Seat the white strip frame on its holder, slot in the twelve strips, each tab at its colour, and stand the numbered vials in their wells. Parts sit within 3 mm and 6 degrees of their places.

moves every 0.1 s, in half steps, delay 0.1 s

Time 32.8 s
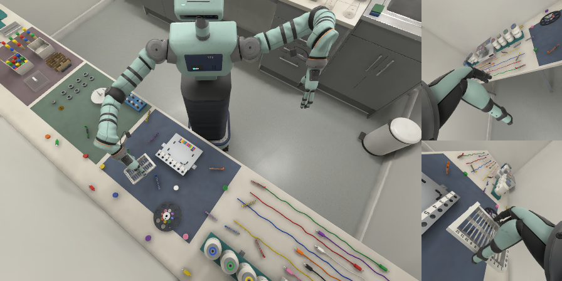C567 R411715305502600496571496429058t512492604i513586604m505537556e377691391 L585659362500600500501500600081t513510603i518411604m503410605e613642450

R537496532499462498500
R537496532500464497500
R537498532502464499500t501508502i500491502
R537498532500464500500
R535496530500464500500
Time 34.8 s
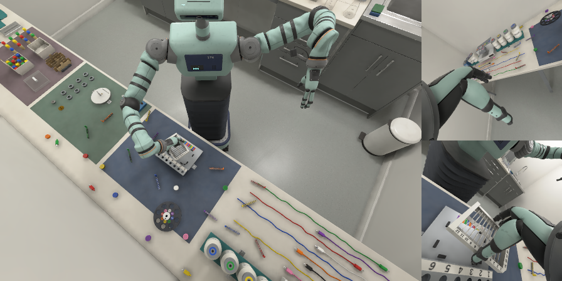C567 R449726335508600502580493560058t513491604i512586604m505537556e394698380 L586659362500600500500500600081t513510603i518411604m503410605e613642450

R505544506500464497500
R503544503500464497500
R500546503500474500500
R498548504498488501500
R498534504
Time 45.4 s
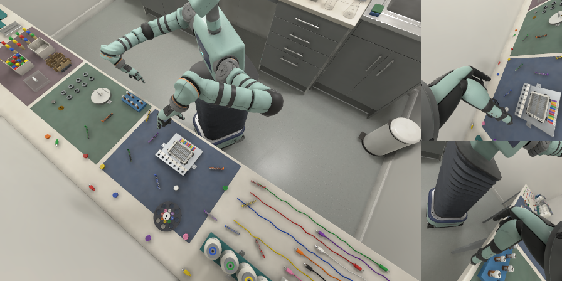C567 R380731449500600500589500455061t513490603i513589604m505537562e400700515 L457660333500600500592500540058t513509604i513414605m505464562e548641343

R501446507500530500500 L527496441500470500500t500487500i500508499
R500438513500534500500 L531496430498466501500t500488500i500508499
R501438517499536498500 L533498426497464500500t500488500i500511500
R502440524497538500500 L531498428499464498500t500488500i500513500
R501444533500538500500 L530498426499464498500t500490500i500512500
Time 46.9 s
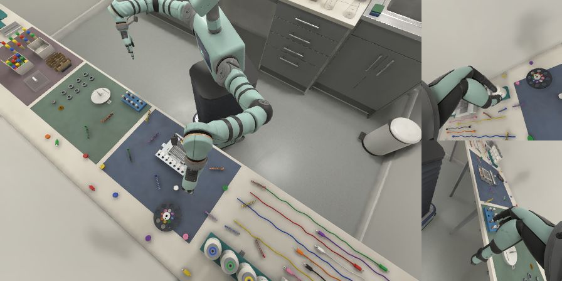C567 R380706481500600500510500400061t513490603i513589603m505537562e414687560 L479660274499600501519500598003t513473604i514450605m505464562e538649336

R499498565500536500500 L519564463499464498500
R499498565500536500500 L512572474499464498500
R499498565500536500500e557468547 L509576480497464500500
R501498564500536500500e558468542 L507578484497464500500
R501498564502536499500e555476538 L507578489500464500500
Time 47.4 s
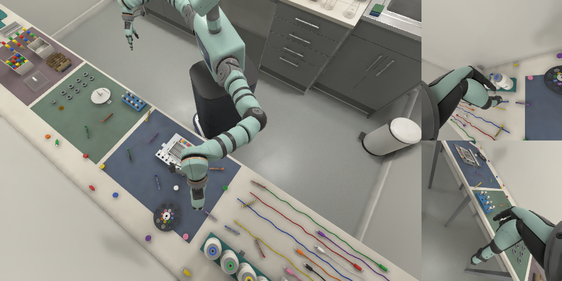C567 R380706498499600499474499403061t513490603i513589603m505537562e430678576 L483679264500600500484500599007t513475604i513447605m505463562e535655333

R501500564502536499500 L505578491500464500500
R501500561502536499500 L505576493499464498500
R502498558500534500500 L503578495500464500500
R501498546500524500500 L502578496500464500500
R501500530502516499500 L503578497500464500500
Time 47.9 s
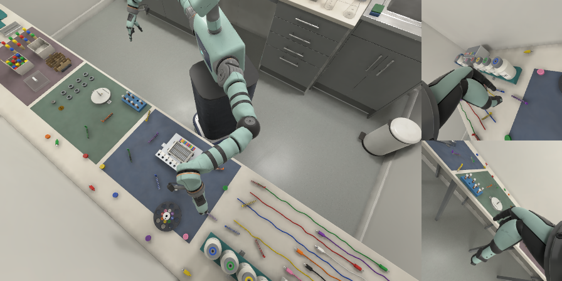C567 R379706515500600499443499418061t513490603i513589603m505537562e444678584 L484702260500600500451500587007t513475604i513447605m505463562e530665329

R500500516 L503578497499464498500
L502578499499464498500
L502578499500464500500
L503574500500466500500
L503560503500472500500
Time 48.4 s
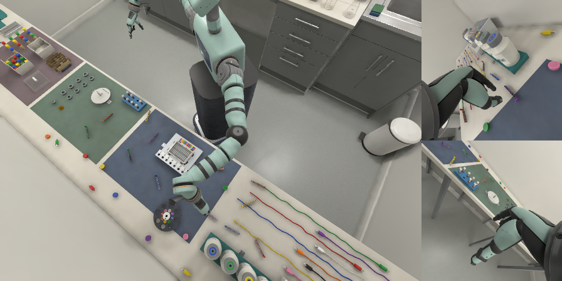C567 R379706519500600500438500422061t513490603i513589603m505537562e446680585 L484724259500600500424500565007t513475604i513447605m505463562e520679327

L503544503498480501500
L501522502498490501500
L501506502500496500500
hold
hold
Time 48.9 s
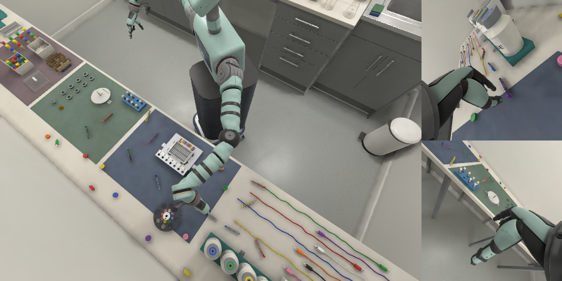C567 R379706519500600500438500422061t513490603i513589603m505537562e446680585 L484735259500600500414499552007t513475604i513447605m505463562e514685328

hold
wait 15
L503504497
L505514493499502498500
L503532495
L502548499500502500500
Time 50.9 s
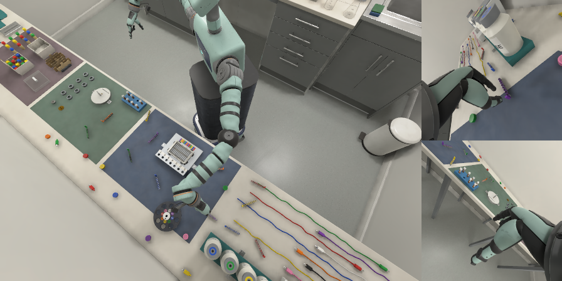C567 R379706519500600500438500422061t513490603i513589603m505537562e446680585 L485737259500600500415500552007t513475604i513447605m505463562e513686328

L500542500
L501528502
L504514502
L503504503
hold
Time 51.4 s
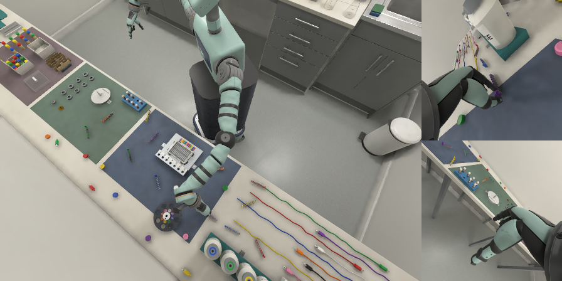C567 R379706519500600500438500422061t513490603i513589603m505537562e446680585 L485747258500600500415500553007t513475604i513447605m505463562e511691329

hold
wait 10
Lt500498500i500502500
Lt500496500i500505500
Lt500496500
Lt500496500i501506500
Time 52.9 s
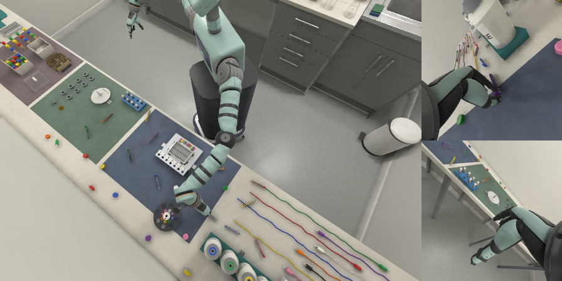C567 R379706519500600500438500422061t513490603i513589603m505537562e446680585 L485747258500600500415500553003t513473604i513449606m505463562e511691329

Lt500496500i501506500
Li501506500
Lt500496500i501505499
Lt500499500i500503499
Lt501495498i501506498m500500498
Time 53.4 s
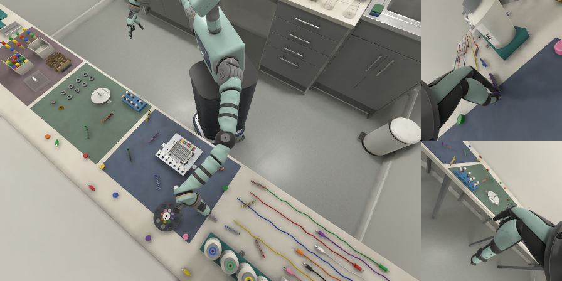C567 R379706519500600500438500422061t513490603i513589603m505537562e446680585 L485747258500600500415500553000t513469605i514456606m505463562e511691329

Lm500500497
Lt501494498i501506498
Lm500500497
L501494502
L501488502m500500497
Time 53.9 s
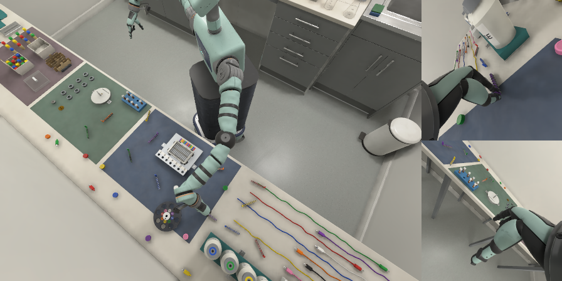C567 R379706519500600500438500422061t513490603i513589603m505537562e446680585 L485747258500600500415500553000t513469604i514456606m505463559e511691329

L501482502
L503468503
L503456503
L503458500
L501470502
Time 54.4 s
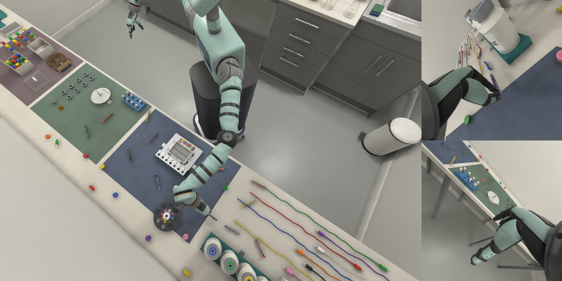C567 R379706519500600500438500422061t513490603i513589603m505537562e446680585 L485740258500600500415500553000t513469604i514456606m505463556e512688328

L501482502
hold
hold
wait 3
L500498503
hold
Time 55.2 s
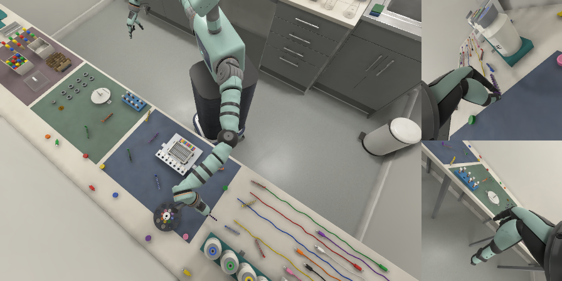C567 R379706519500600500438500422061t513490603i513589603m505537562e446680585 L485737258500600500415500553000t513469604i514456606m505463556e513686328

hold
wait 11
L501484504500506500500
L499472508499512498500
L492462528496520498500
L483458548496528498500
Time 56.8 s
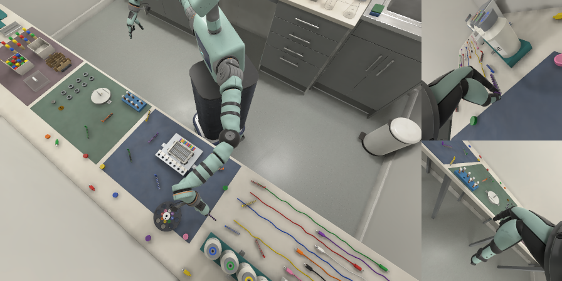C567 R379706519500600500438500422061t513490603i513589603m505537562e446680585 L484735259501600500418501557000t513469604i514456606m505463556e515685328

L477468566497532497500
L470480577497534497500
L468490581497534497500
L470496580497534497500
L470498580497536497500
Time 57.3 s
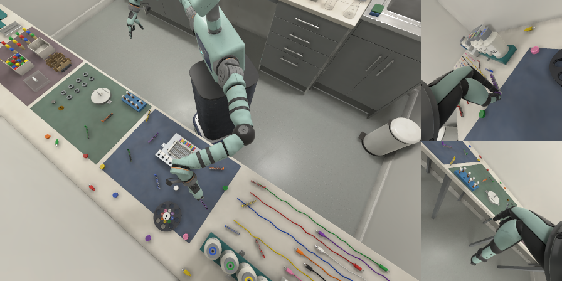C567 R379706519500600500438500422061t513490603i513589603m505537562e446679585 L477728276503600494438506579000t513469604i514456606m505463556e529675328

R503496500 L470498580497536497500
L470498580497534497500
L470498580496534498500
L470498580497534500500
L470498580497536500500
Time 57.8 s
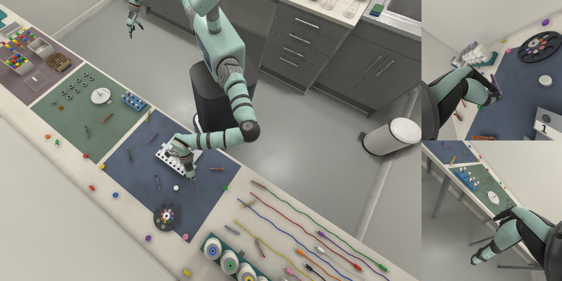C567 R379706519500600500438500422061t513490603i513589603m505537562e446679585 L468728298503599488468512594000t513469604i514456606m505463556e533670329

L470498580496536498500
L470498580497534500500
L468498578496534501500
L468498578496536501500
L471500578496536501500
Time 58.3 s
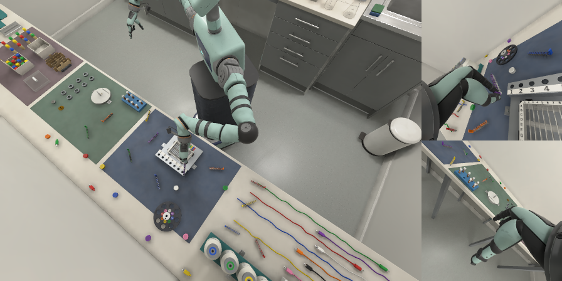C567 R379706519500600500438500422061t513490603i513589603m505537562e446679585 L460728320499599483501517599000t513469604i514456606m505463556e530673329

L471500578496534501500
L471502578496534501500
L472506575497534503500
L473518571497534503500
L477532563497534503500
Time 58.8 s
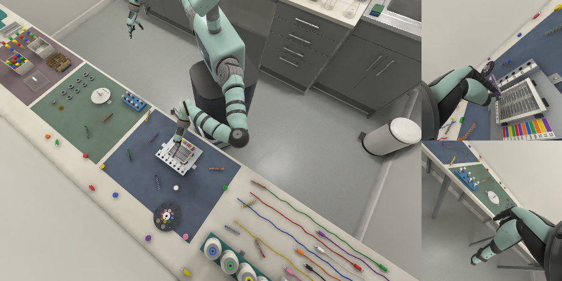C567 R379706519500600500438500422061t513490603i513589603m505537562e446679585 L451729342492598480533522592000t513469604i514456606m505463556e523684328

L486540540497526503500
L496538517497518503500
L501524504
L504510502
hold
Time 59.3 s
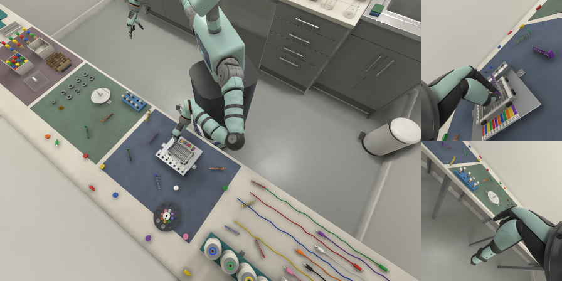C567 R379706519500600500438500422061t513490603i513589603m505537562e446679585 L447739351486597479551525582000t513469604i514456606m505463556e521695329

hold
hold
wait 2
L503496497
hold
hold
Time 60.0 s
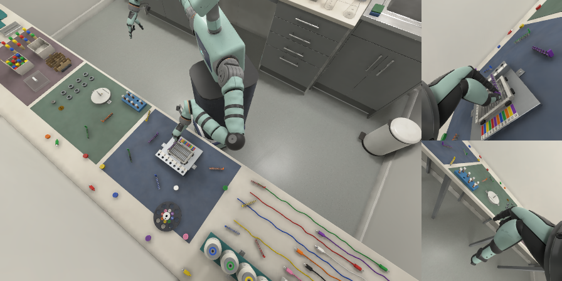C567 R379706519500600500438500422061t513490603i513589603m505537562e446679585 L447739351486597479551525582000t513469604i514456606m505463556e521695329

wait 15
L501502502
L500506503498502504500
L500508503497502505500
L503510503495500504500
L501512504495500504500
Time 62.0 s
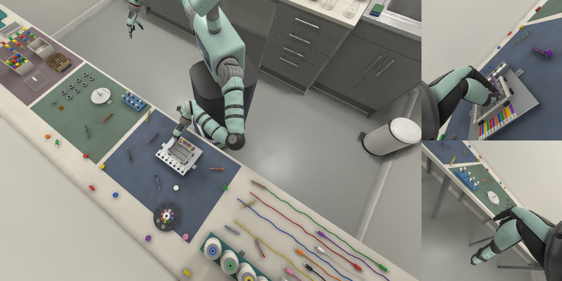C567 R379706519500600500438500422061t513490603i513589603m505537562e446679585 L447741351484596478551527581000t513469604i514456606m505463556e522696330

L498512504495500504500
L501512502
L506510501
L507504502502500499500
L504498505505500496500
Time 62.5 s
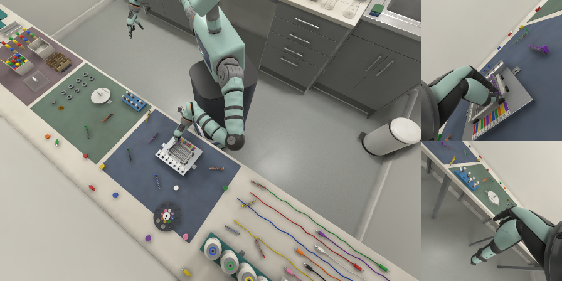C567 R379706519500600500438500422061t513490603i513589603m505537562e446679585 L447744352482595475551531581000t513469604i514456606m505463556e522700331

L501496502509500492500
L499496498515500490500e494474492
L499496496518500488500
L498496494521500485500
L496496493520500486500
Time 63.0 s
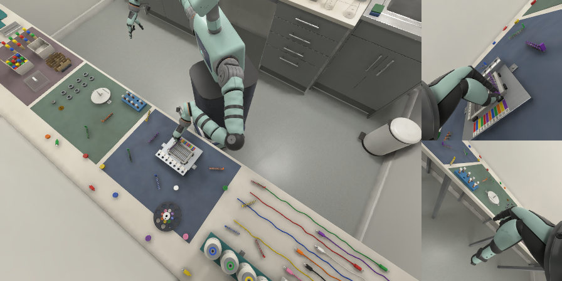C567 R379706519500600500438500422061t513490603i513589603m505537562e446679585 L447745352490598486553518583000t513469604i514456606m505463556e521696330

L496496493517500489500
L499496496511500494500
L502496499503500497500
hold
hold
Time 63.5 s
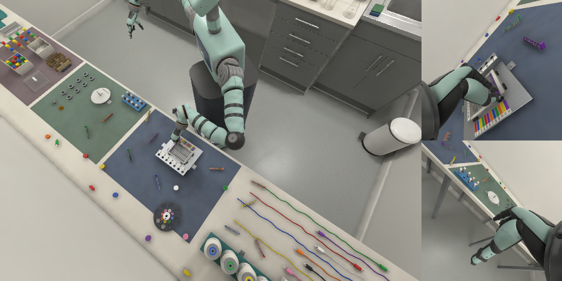C567 R379706519500600500438500422061t513490603i513589603m505537562e446679585 L446744351499600498553502585000t513469604i514456606m505463556e521692329

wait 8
Lt500495499i500504499
L503496500t500498500i500501500
Lt500501500i500499500
Lt500502500
Lt500502500i500498500
Lt501502500i500496500
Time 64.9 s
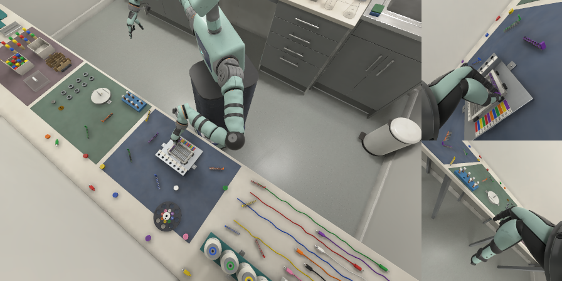C567 R379706519500600500438500422061t513490603i513589603m505537562e446679585 L446744351499600498553503585000t513470605i514456606m505463556e521691329

Lt500505499i498488500m500500501
Lt500506499i498486498m500500503
Lt500504500i499491499m500500504
Lt500500501i500497499m500500504
Li500501501m500500502
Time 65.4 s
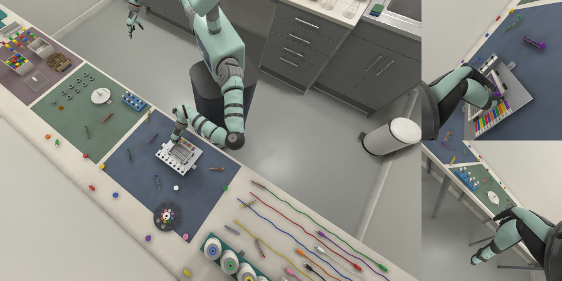C567 R379706519500600500438500422061t513490603i513589603m505537562e446679585 L446744351499600498553503585009t513476604i513446605m505463559e521691329

Lm500500502
hold
hold
L500484500502500499500
L500470500503502497500
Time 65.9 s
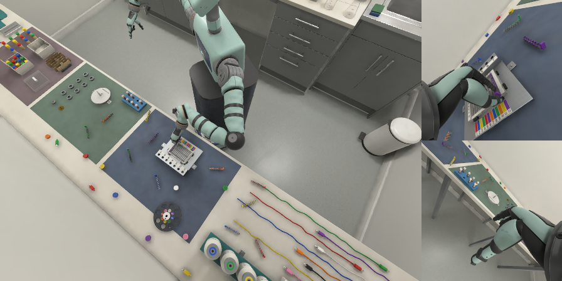C567 R379706519500600500438500422061t513490603i513589603m505537562e446679585 L446744351499600498553502585007t513475605i513446606m505464562e521691329

L501464502503514497500
L498466504502526499500
L492468506501532502500
L488472510501536502500
L483478514500538500500
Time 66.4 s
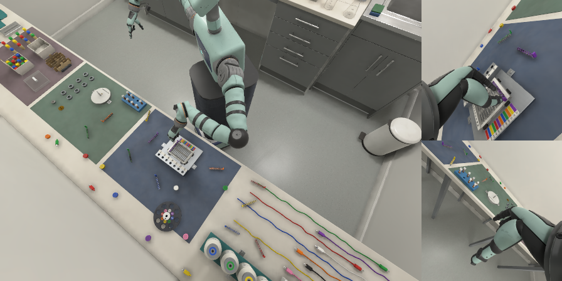C567 R379706519500600500438500422061t513490603i513589603m505537562e446679585 L445735352500600500569500572007t513475605i513446606m505464562e523684328

L479482515500536500500
L477484516500536500500
L476486518500538500500
L476490518501538502500
L474494519501536502500
